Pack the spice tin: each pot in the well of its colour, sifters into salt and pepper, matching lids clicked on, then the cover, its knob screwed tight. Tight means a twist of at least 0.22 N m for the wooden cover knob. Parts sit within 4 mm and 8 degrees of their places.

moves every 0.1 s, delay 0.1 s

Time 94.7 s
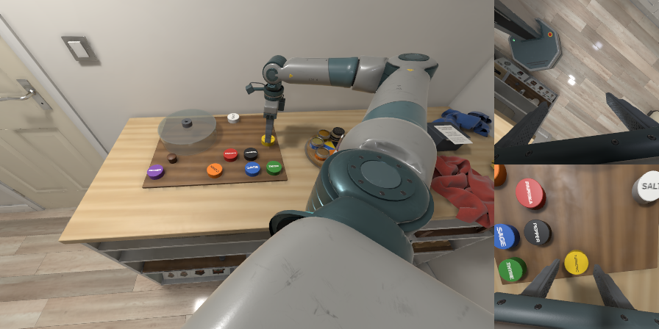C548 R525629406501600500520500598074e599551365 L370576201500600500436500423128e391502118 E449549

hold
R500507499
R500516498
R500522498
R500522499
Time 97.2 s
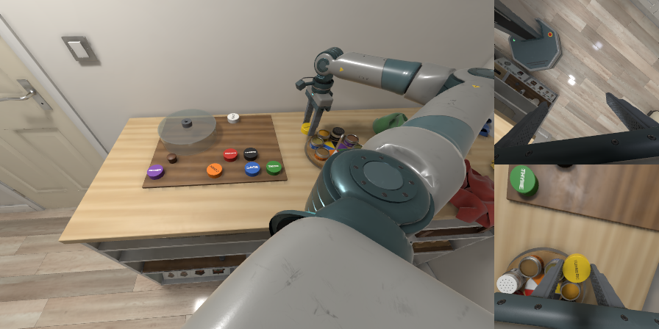C548 R569623408500600500487500599057e621551343 L370576201500600500436500423128e390502119 E449549

R547494502500490499500
R533497501500493499500
R519499500
hold
hold
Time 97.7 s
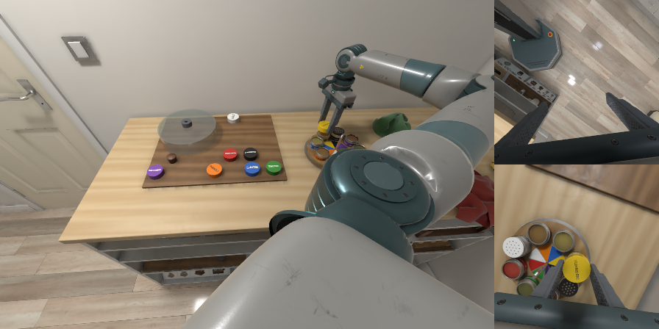C548 R584622409500600500476500597057e626551336 L370576201500600500436500423128e390502119 E449549

hold
hold
R501505498
R501512499
R501516499
R501517499
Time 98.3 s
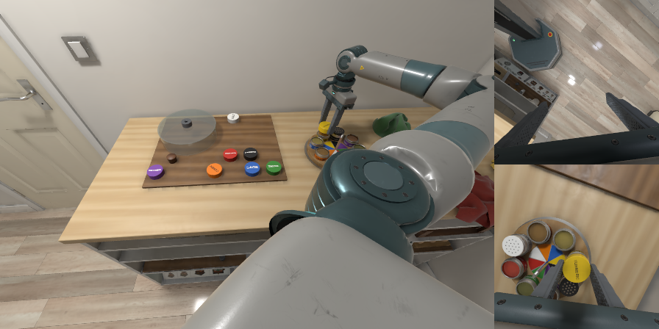C548 R585623409500600500476500597057e626551335 L370576201500600500436500423128e390502119 E449549

R501515499
R501513499
R500512499e500505499
R500512499
hold
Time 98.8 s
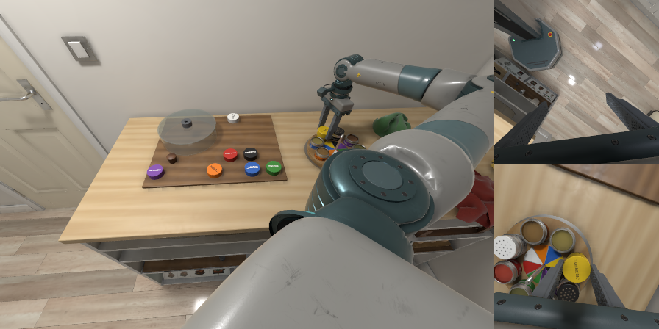C548 R585629409500600500476500597057e626551336 L370576201500600500436500423128e390502119 E449549

hold
R501504499
R501499499
R501495499
R501491499
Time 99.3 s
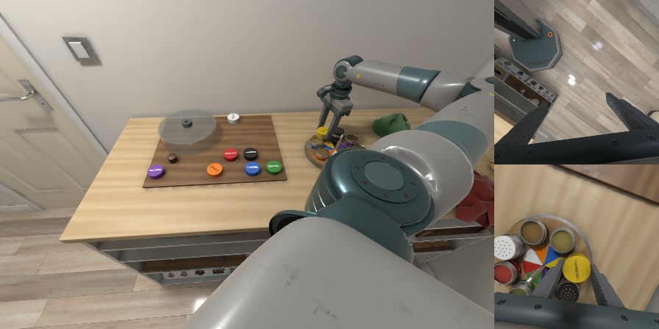C548 R585629409500600500476500597057e626552336 L370576201500600500436500423128e390502119 E449549

hold
R500492498
hold
hold
hold
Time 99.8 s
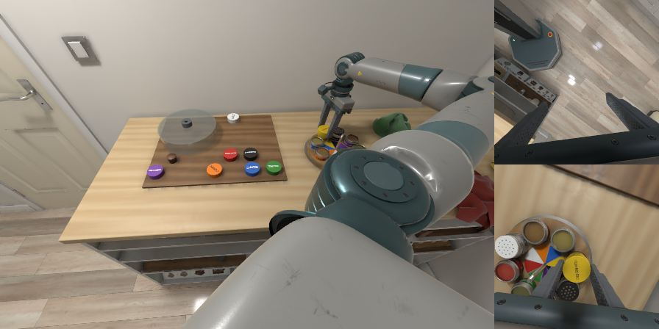C548 R585627409500600500476500597057e626551335 L370576201500600500436500423128e390502119 E449549

hold
R500503499
R500507499500499500518
hold
R500504499
hold
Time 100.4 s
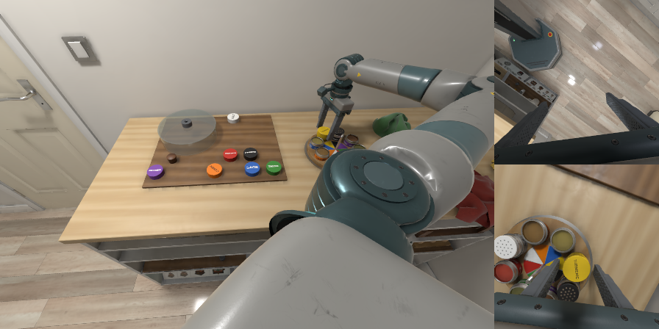C548 R585629409500600500476501597075e626551336 L370576201500600500436500423128e390502119 E449549

R500499498
R496490497
R489482496
R471480492
R453484487500500500496e492500512
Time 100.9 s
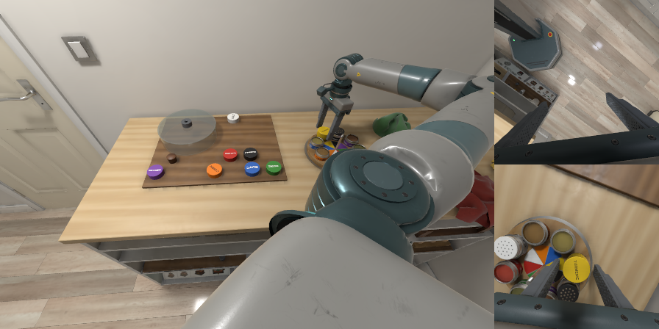C548 R584628408500600500475500597075e626551336 L370576201500600500436500423128e390502119 E449549

R440490483e488502517
R433494481e484503523
R432497480
R430499480500500501500
R430500480
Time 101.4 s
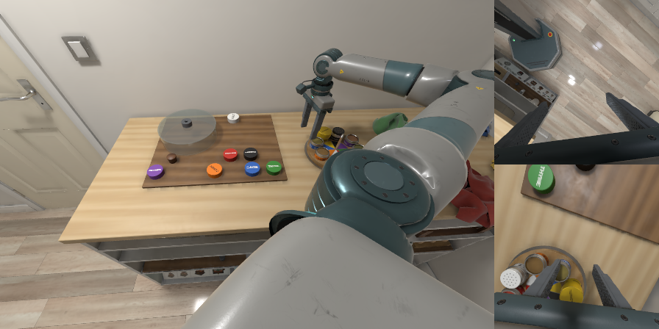C548 R565624404501600500475500597071e621551343 L370576201500600500436500423128e390502119 E449549

R430501480
R430502480
R431502480
R430502481
R431503481
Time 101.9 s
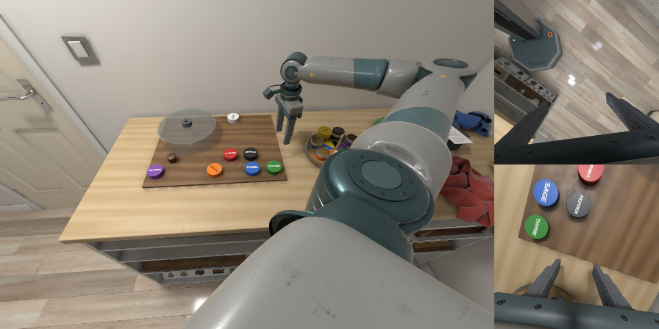C548 R535624396501600500476500597071e609550356 L370576201500600500436500423128e390502119 E449549

R431504480
R431505480
R430505480500499501500e442500535
R432506481e440499533
R437506482
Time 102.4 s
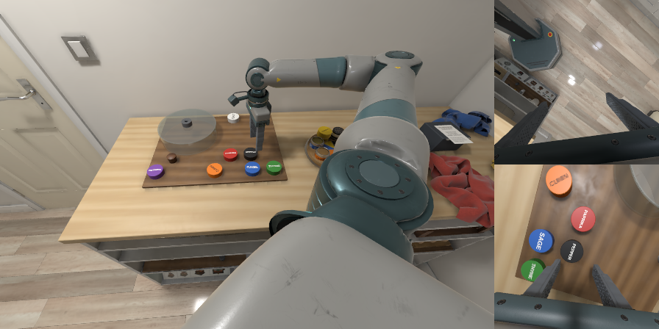C548 R508626389500600500475500597071e590551371 L370576201500600500436500423128e390502118 E449549

R445506484
R458505487
R471504491
R483503494
hold
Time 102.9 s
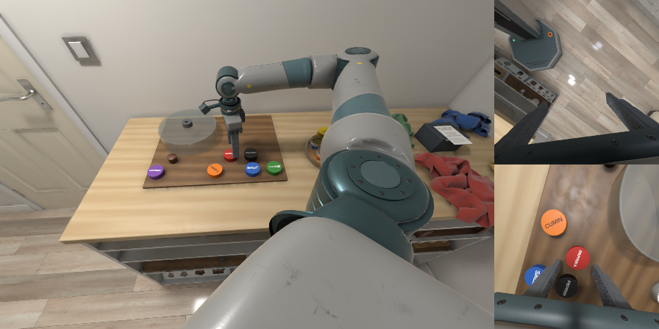C548 R488629384500600500475500597071e572552379 L370576201500600500436500423128e391502118 E449549

R497500499500500500500
hold
hold
hold
hold
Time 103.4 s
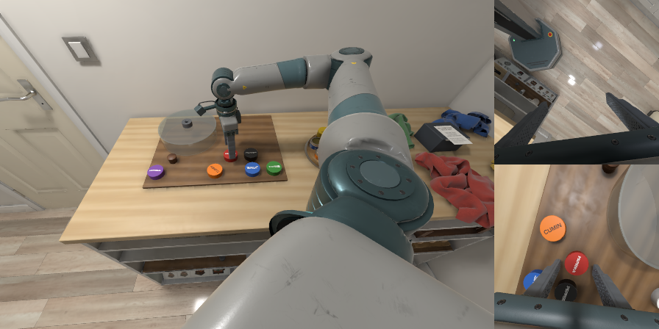C548 R485630383500600500475500597071e570552380 L370576201500600500436500423128e391503118 E449549

R501499499
hold
R502499500
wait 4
R501508499
R500516499
R500523499
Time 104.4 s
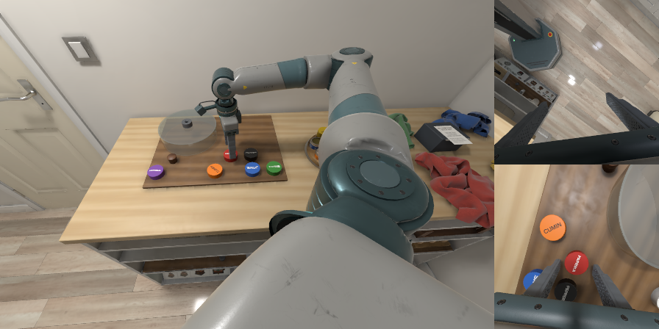C548 R486630384500600500475500597071e570552380 L370576201500600500436500423128e391503118 E449549

R500523499
R501517499
hold
hold
R501500499500500500460
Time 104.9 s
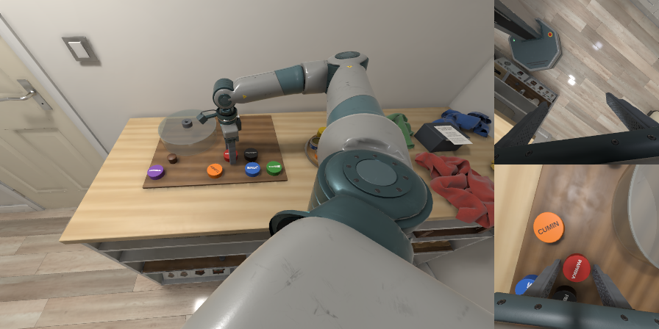C548 R486638383500600500475500597071e569555380 L370576201500600500436500423128e391502118 E449549

R501500499500500500460
R501500499500500500460
R500499499500500500490
R500497499500500500490
R501486499500500500490
R505475499
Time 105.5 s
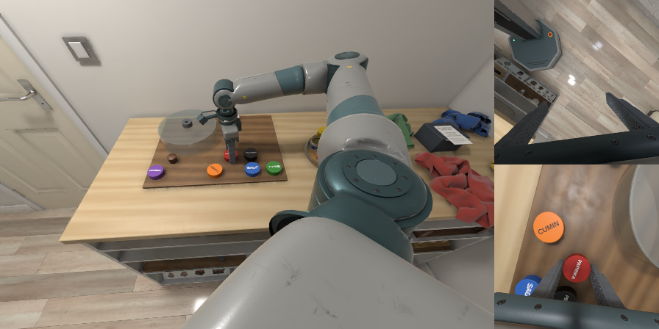C548 R485638383500600500475500597057e569555380 L370576201500600500436500423128e391503118 E449549

R524470498
R545472496
R564478494
R573483493
R576488493
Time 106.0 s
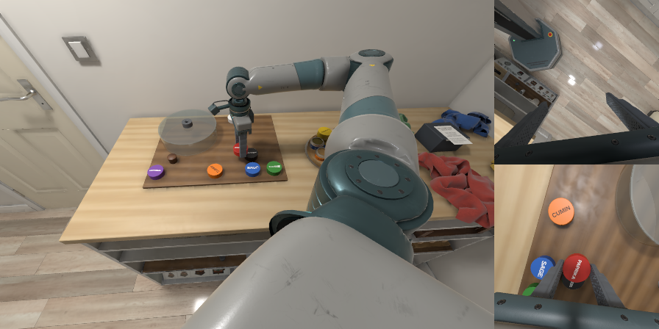C548 R499628382500600500475500597057e580552376 L370576201500600500436500423128e391503118 E449549

R576490493
R576492492e566500451 Le500499502
R577492492
R577493492500499500500
R577494492
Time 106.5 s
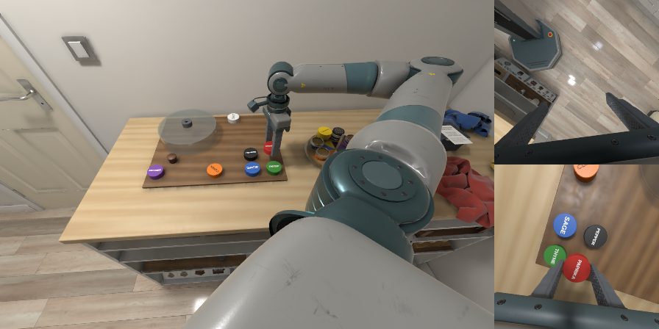C548 R528624380500600500475500597057e607550358 L370576201500600500436500423128e390502118 E449549

R577495492e552501437
R577495492e547501436
R577495492e542501435
R577496492e537500435
R577496492e532500436
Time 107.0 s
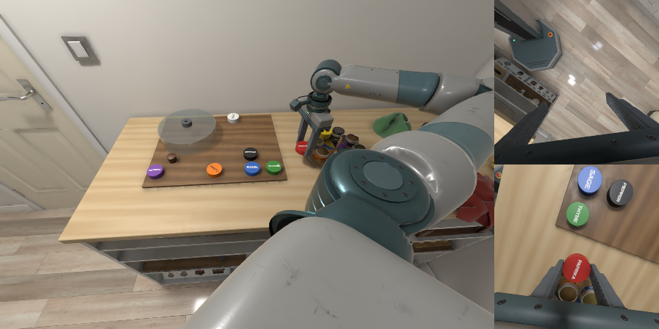C548 R555622377499600500474500596057e628551333 L370576201500600500436500423128e390502119 E449549

R577496492e526500439
R577497492e522499441
R577497492e518500444
R572499493e514499451
R565500493e510500459
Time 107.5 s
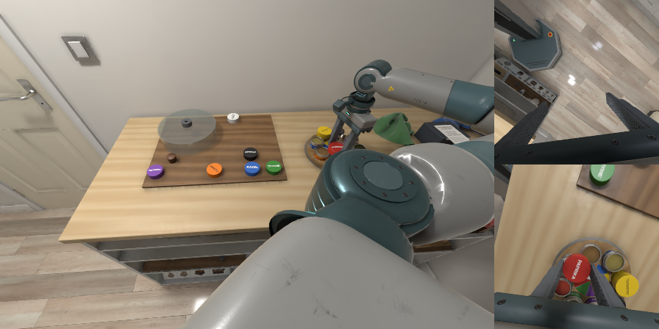C548 R587621374499600500474500596057e638551309 L370576201500600500436500423128e390502119 E449549

R550501495
R536501496
R521501498
hold
hold
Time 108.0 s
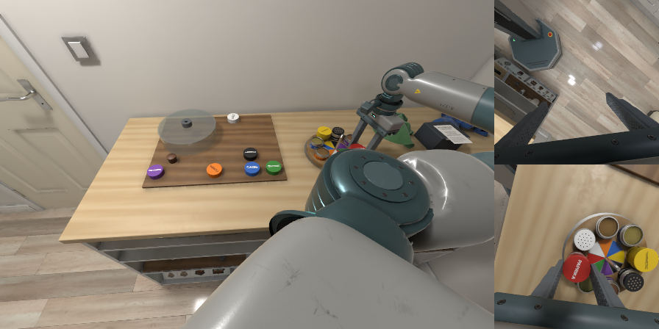C548 R604622373500600500474500597057e641551297 L370576201500600500436500423128e390502119 E449549

hold
hold
hold
hold
R499499500
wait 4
R500506499
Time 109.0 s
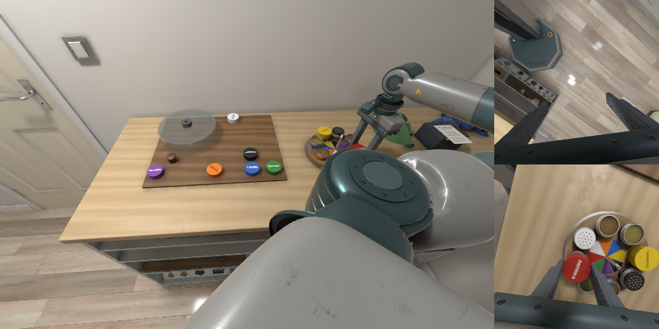C548 R604622373500600500474500597057e641551297 L370576201500600500436500423128e390502119 E449549

R500513499
R500517500
R500517500
R500515500e500507500
R500514499e500509499
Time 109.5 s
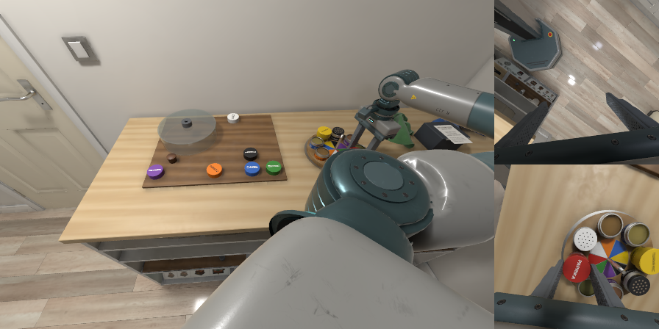C548 R604626373500600500474500597057e641551297 L370576201500600500436500423128e390502119 E449549

R500513499
R500513499
R500511499
hold
R500505499
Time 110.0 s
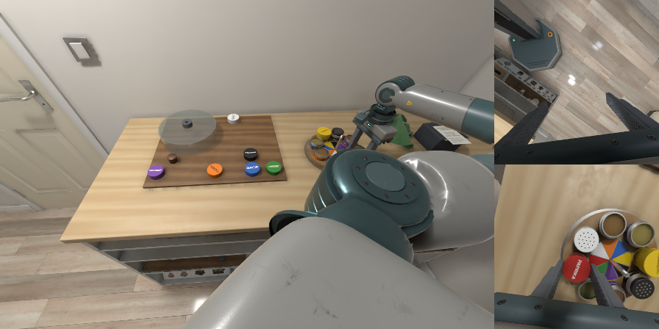C548 R604630374501600501474499597057e641554298 L370577201500600500436500423128e390502120 E449549

R500500499
R500496499
R500493499
R500492499
hold
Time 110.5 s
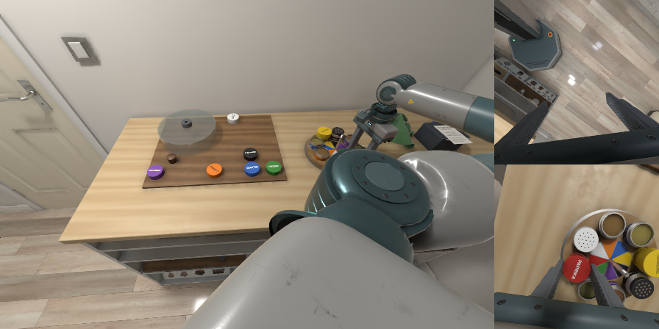C548 R604629373500600500474500597057e641553297 L370576201500600500436500423128e390502119 E449549

R500496499
hold
hold
R500503500
R500507500500500500518
R500507499
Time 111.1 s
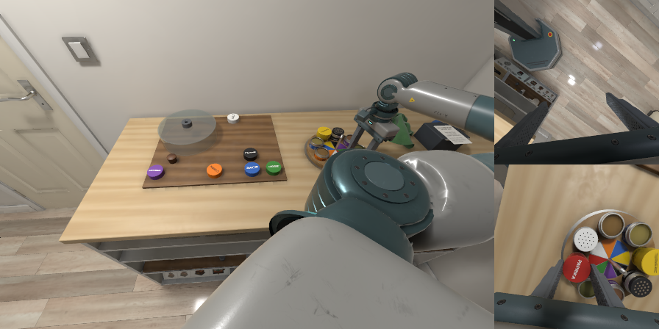C548 R604628373500600500474500597057e641553297 L370576201500600500436500423128e390502119 E449549

hold
hold
R500498500
R498489500e500501500
R493478499
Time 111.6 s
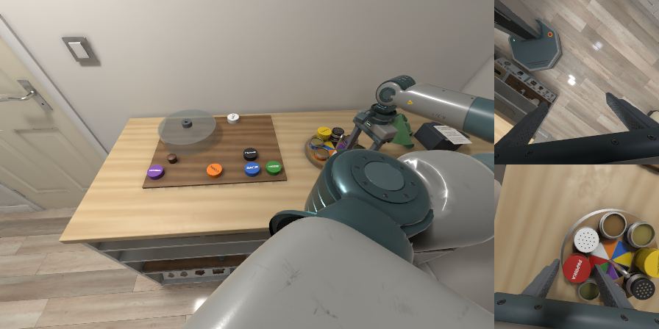C548 R604630373500600500474500597075e641553297 L370576201500600500436500423128e390502119 E449549

R476473497
R458474495500499500496
R442482494e493496530
R433490494e491498537
R430497493e487502544
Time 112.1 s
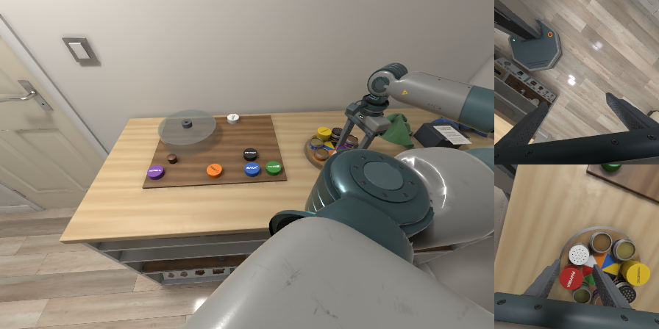C548 R591621372500600500473500596071e640551301 L370576201500600500436500423128e390502119 E449549

R429501492e484502548
R429504492e481502552
R429506492e476503556
R429508493500499501500
R429509493
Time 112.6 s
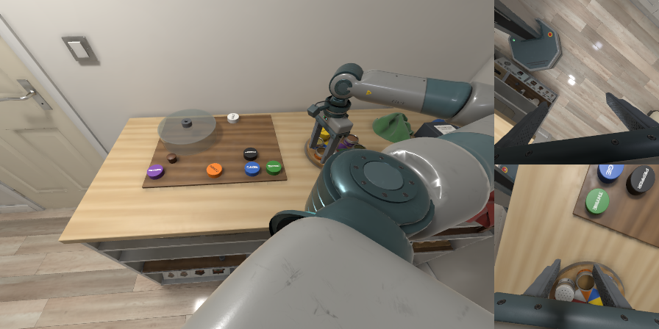C548 R563622370501600500473500596071e634551320 L370576201500600500436500423128e390502119 E449549

R430511492
R431512492
R437512492
R445512493
R458510494
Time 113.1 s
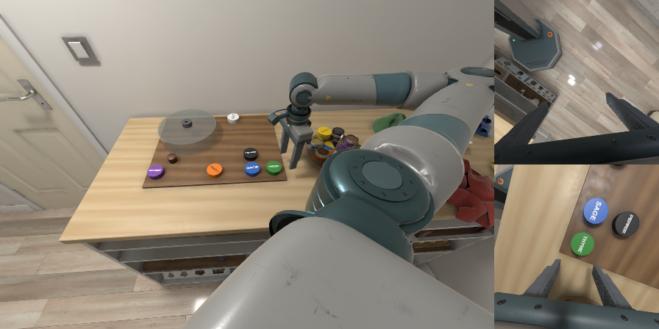C548 R537627367501600500472500596071e620551345 L370576201500600500436500423128e390502119 E449549

R471508496
R484505497
hold
R497501499
hold
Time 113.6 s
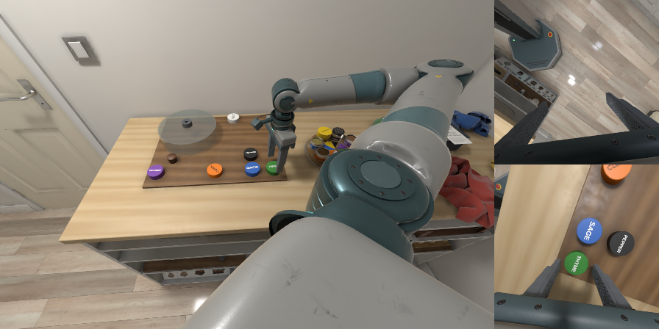C548 R527630366500600500472500596071e611551355 L370576201500600500436500423128e390502119 E449549

hold
hold
R501507499
R501516499
R502522498
R501523499
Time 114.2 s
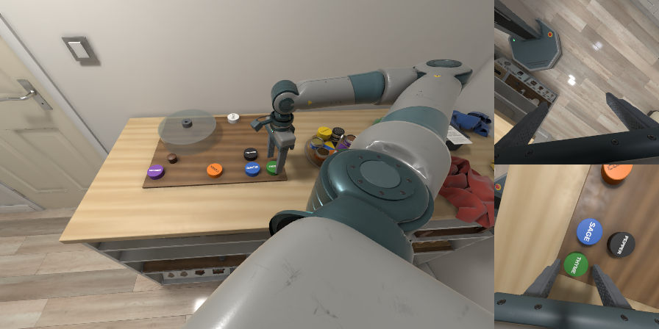C548 R527632366500600500472500596071e610551356 L370576201500600500436500423128e390502119 E449549

R501516499
hold
R501503499
R501500499500499500460
R501500499500499500460
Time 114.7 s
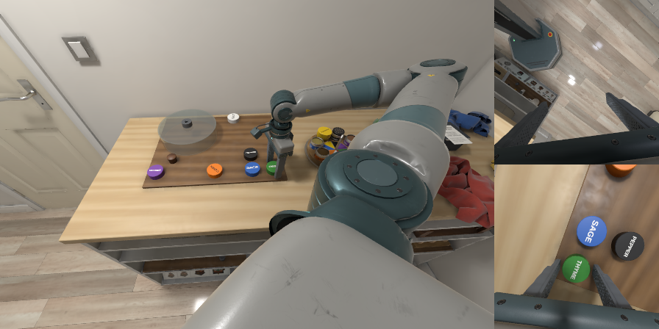C548 R527638366500600500472500596071e609551356 L370576201500600500436500423128e390502119 E449549

R500499499500500500460
R500499499500500500490
R501498499500500500490
R507490499500498500490e507502492
R515481500500496500500e515502485
R531473501500492500500
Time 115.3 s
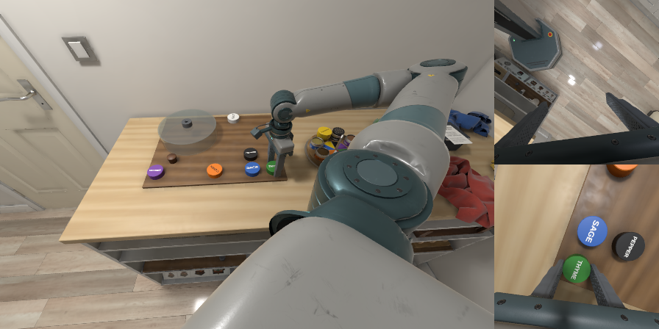C548 R527638366500600500472500596057e610551356 L370576201500600500436500423128e390502119 E449549

R547469501500488500500
R560471502500485500500
R567474503500483500500e546499437
R570478504500483500500e542500435
R571481505500483499500e538499436
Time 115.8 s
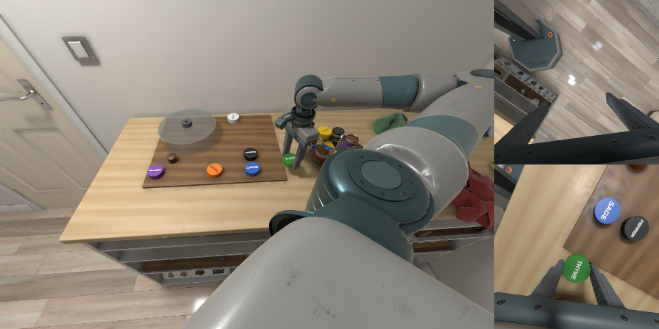C548 R542628367500600500459500591057e624550339 L370576201500600500436500423128e390502119 E449549

R572484506500482499500e532498438
R573486506500482499500e526497442
R573488507500482499500e522498445
R573489508500483499500e518498450
R573491510500483499500e514499457
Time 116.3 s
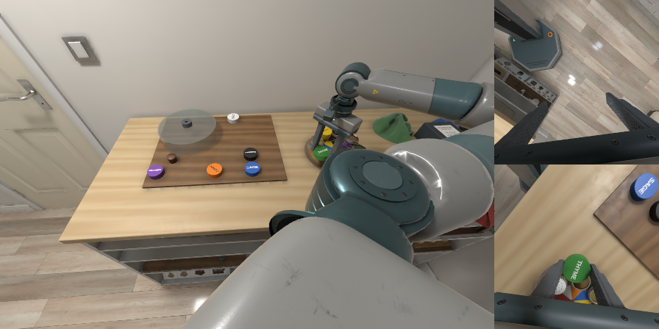C548 R572620370499600500437500577057e637550314 L370576201500600500436500423128e390502119 E449549

R572493513500483499500
R572495516501482499500
R570498519501483499500e504499482
R562502524501484499500
R552505527500485499500
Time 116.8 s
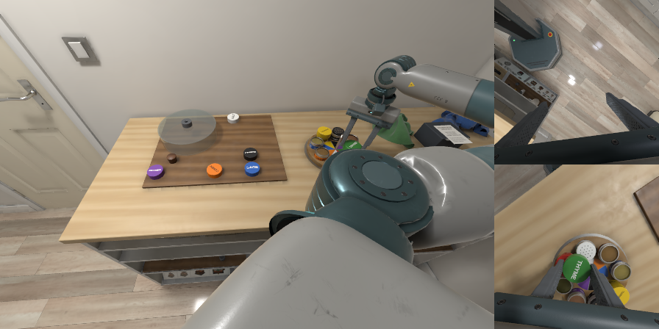C548 R597618374499600500422500563057e640549301 L370576201500600500436500423128e390502119 E449549

R535508528500488499500
R520508525501491499500
R508506517
R503503509
hold
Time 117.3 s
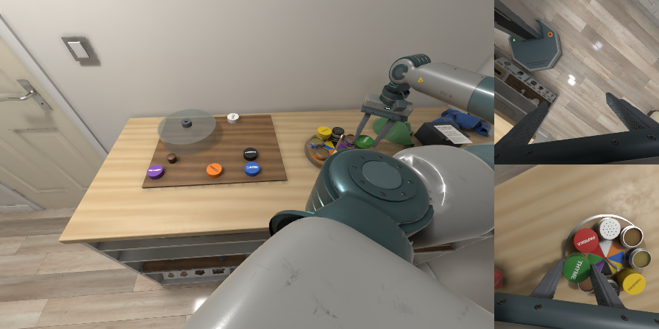C548 R614621384500600500412500548057e639549304 L370576201500600500436500423128e390502119 E449549

hold
hold
hold
R499507499e500506501 Le500500500
R499515499e500507500
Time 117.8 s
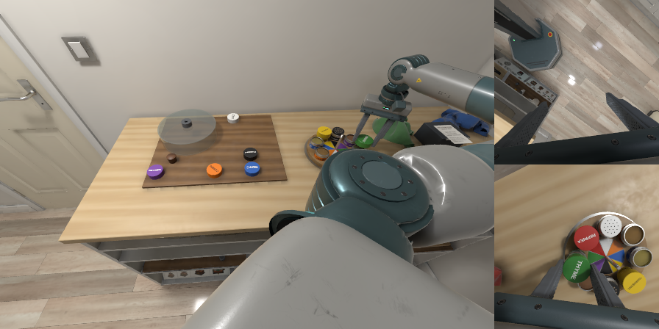C548 R614621385500600500412500547057e639549304 L370576201500600500436500423128e390502119 E449549

R499520499e500509501 Le500501500
R500519499e500506500
R501517499e500506501 Le499501500
R500515499e500504500
R500514499e499505501 Le499501500
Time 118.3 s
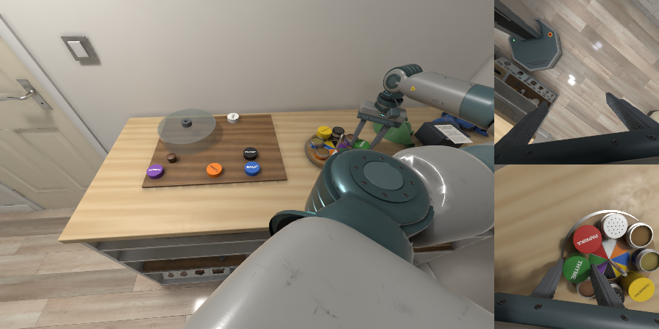C548 R614627385500600500412500547057e639552304 L370575201500600500436500423128e390502119 E449549

R500512499e499506502
R500511499e499506502
R500510499e500503500
R500505499e500501500
R500500499e500500500
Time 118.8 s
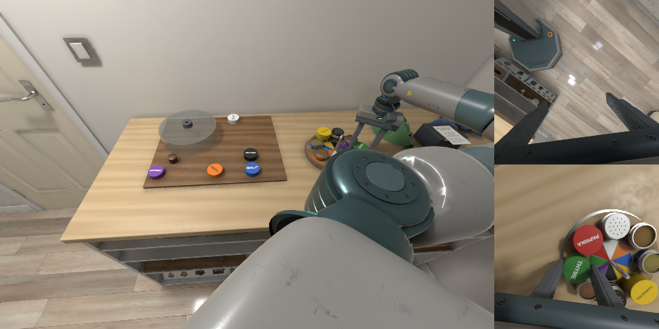C548 R614630386501600501412500547057e640554306 L370577201500600500436500423128e390503120 E449549

R500495500
R500492499
hold
R500493499
hold
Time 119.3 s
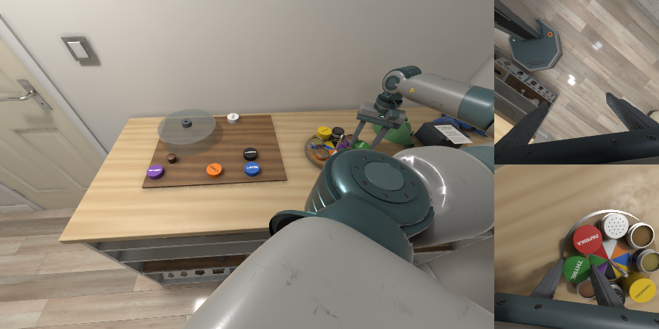C548 R614628385500600500412500547057e639552304 L370576201500600500436500423128e390502119 E449549

hold
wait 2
R500503499
R500507499500500500518
R500507499
hold
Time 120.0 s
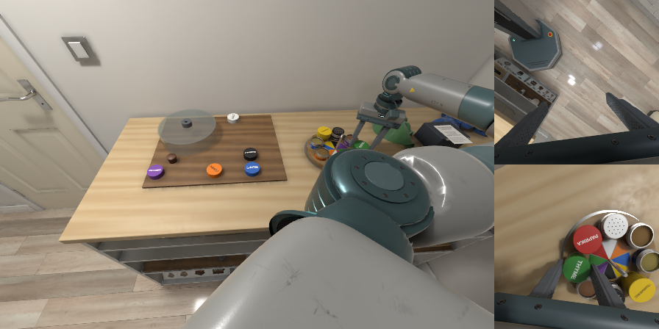C548 R614628385500600500412500547074e639552305 L370576201500600500436500423128e390502119 E449549

hold
R500498499
R500487499
R499473499e501494498
R491457497e501490501
